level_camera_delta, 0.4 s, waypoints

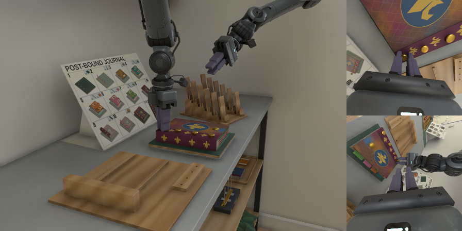R 129 160 1058, -59 54 -59, -35 -84 -41, 13. L -34 330 958, 0 100 0, 49 0 -87, 17. Base. Camera 1220, 0 29 96, 100 1 0

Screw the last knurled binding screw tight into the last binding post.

R500500500 L500500500500511500483 B500500500
